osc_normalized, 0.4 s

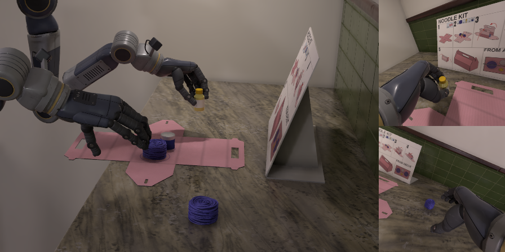R 423 -351 1080, 32 34 -88, 94 1 34, 81, tips 15 -1 125, 21 95 126, 4 95 126, -12 95 122, -27 96 107. L 524 184 1023, 53 -18 -83, -69 -66 -30, 22, tips 15 -26 124, 21 -64 126, 4 -62 125, -12 -56 121, -28 -58 109. Base. Camera 643 -1388 1470, -8 94 -32, 99 10 4

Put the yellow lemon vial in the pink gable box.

[0.000, -0.002, -0.001, 0.000, 0.000, 0.000, -0.69, 0.000, 0.000, 0.000, 0.000, 0.000, 0.000, 0.000, 0.000, 0.000, 0.000, 0.000, 0.000, 0.000, 0.000, 0.000, -0.449, -0.381, -0.004, -0.005, -0.003, 0.064, 0.86, 0.000, 0.000, 0.000, 0.000, 0.000, 0.000, 0.000, 0.000, 0.000, 0.000, 0.000, 0.000, 0.000, 0.000, 0.000, 0.000, 0.000, 0.000]
